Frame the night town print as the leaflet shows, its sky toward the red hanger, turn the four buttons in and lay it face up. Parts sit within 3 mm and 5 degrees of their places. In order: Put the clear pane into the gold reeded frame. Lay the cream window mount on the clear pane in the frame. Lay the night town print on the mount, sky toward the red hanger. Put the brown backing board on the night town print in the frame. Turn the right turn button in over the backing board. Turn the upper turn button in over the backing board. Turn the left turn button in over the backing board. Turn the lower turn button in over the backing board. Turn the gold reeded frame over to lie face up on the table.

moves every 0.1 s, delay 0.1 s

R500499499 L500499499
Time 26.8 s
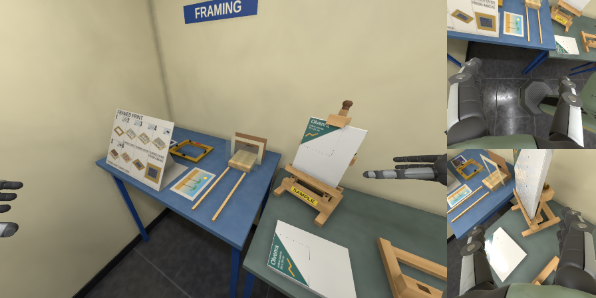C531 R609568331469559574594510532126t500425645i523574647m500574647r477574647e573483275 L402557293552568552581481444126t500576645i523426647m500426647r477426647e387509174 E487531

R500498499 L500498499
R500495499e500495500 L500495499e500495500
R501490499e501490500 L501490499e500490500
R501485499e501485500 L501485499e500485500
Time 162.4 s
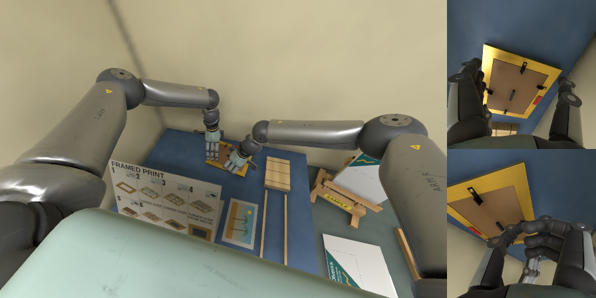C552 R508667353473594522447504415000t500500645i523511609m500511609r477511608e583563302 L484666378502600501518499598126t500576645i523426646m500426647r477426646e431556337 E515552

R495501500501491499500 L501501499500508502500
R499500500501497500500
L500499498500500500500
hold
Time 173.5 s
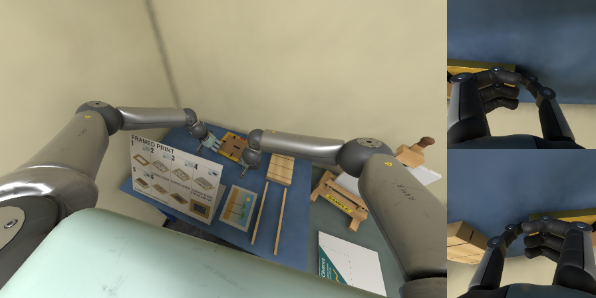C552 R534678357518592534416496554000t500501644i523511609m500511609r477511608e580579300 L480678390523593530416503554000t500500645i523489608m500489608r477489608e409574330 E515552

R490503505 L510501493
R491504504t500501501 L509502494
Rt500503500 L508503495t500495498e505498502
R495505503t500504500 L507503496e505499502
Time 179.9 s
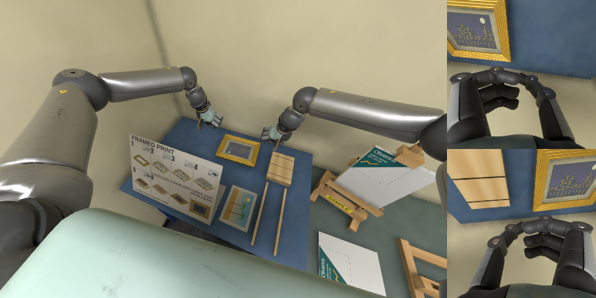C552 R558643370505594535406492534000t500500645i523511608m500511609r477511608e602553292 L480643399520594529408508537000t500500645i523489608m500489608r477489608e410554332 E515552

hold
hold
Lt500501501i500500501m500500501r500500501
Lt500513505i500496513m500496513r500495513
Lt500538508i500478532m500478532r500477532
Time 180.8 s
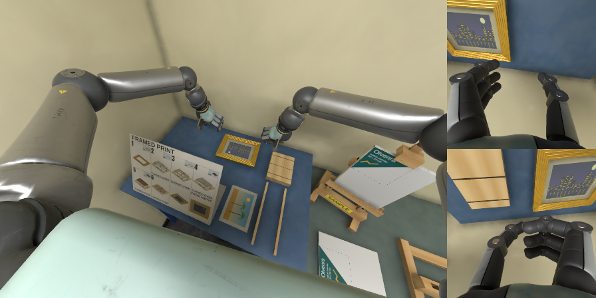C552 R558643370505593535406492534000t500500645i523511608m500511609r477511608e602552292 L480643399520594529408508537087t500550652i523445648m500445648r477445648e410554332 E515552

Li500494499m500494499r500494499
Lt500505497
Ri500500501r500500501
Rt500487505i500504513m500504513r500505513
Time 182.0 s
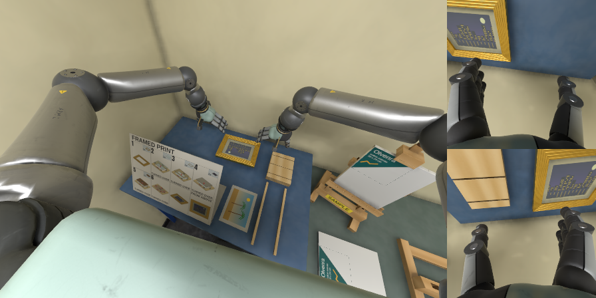C552 R558643370505593535406492534126t500427647i523573647m500573647r477573647e602552292 L480643399520594529408508537126t500575645i523426647m500426647r477426647e410554332 E515552

hold
hold
hold
hold
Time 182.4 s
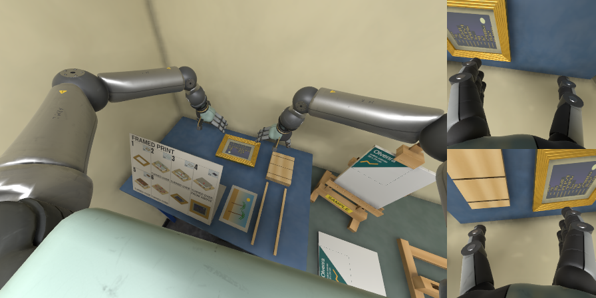C552 R558643370505593535406492534126t500425645i523574647m500574647r477574647e602552292 L480643399520594529408508537126t500575645i523426647m500426647r477426647e410554332 E515552

hold
hold
hold
hold
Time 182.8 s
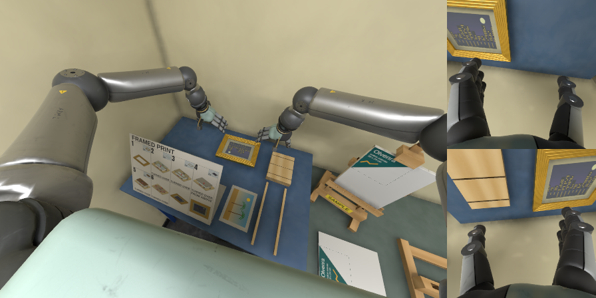C552 R558643370505593535406492534126t500425645i523574647m500574647r477574647e602552292 L480643399520594529408508537126t500575645i523426647m500426647r477426647e410554332 E515552

hold
hold
hold
hold
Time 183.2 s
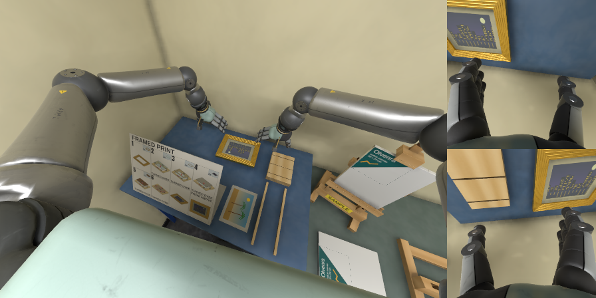C552 R558643370505593535406492534126t500425645i523574647m500574647r477574647e602552292 L480643399520594529408508537126t500575645i523426647m500426647r477426647e410554332 E515552

done
